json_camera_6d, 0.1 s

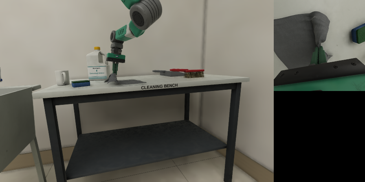R -143 -114 892, -10 99 13, -93 -4 -37, 2. Base. Camera 970, -4 -98 -18
{"arm": {"position": [-0.143, -0.114, 0.892], "rotation": [0.364, 0.156, -0.918, -0.926, -0.043, -0.374], "gripper": 0.002}, "base": [0.000, 0.000, 0.000]}

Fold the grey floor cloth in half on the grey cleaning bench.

{"arm": {"position": [-0.117, -0.135, 0.899], "rotation": [0.364, 0.155, -0.919, -0.914, -0.132, -0.384], "gripper": 0.003}, "base": [0.000, 0.000, 0.000]}
